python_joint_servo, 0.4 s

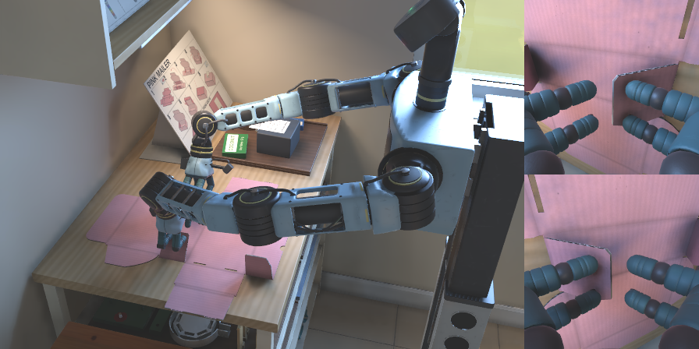R joints 67 13 -71 43 -92 72 113, 604 -60 45, 0 42 -91, 0 91 42, 22, tips 19 -18 109, 19 20 109, -19 20 109, -19 -18 109. L joints 78 16 -98 46 -67 63 112, 602 66 47, 0 -42 -91, 0 91 -42, 22, tips 19 19 109, 19 -20 109, -19 -20 109, -19 18 109. Torso joints 766. Base. Camera 114 1157 1062, 20 -79 -58, -97 -25 1
right.servo_j([1.170, 0.225, -1.234, 0.756, -1.611, 1.258, 1.975])
right.gripper.move(0.022)
right.move_thumb(0.019, -0.018, 0.109)
right.move_index(0.019, 0.020, 0.109)
right.move_middle(-0.019, 0.020, 0.109)
right.move_ring(-0.019, -0.018, 0.109)
left.servo_j([1.355, 0.277, -1.703, 0.797, -1.168, 1.091, 1.948])
left.gripper.move(0.022)
left.move_thumb(0.019, 0.019, 0.109)
left.move_index(0.019, -0.020, 0.109)
left.move_middle(-0.019, -0.020, 0.109)
left.move_ring(-0.019, 0.018, 0.109)
torso.move(0.766)
base.move(0.000, 0.000, 0.000)

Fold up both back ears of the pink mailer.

right.servo_j([1.124, 0.163, -1.227, 0.615, -1.596, 1.192, 1.866])
right.gripper.move(0.024)
right.move_thumb(0.019, -0.020, 0.109)
right.move_ring(-0.019, -0.023, 0.111)
left.servo_j([1.272, 0.215, -1.685, 0.660, -1.151, 1.057, 1.845])
left.gripper.move(0.026)
left.move_thumb(0.019, 0.022, 0.110)
left.move_ring(-0.019, 0.021, 0.109)
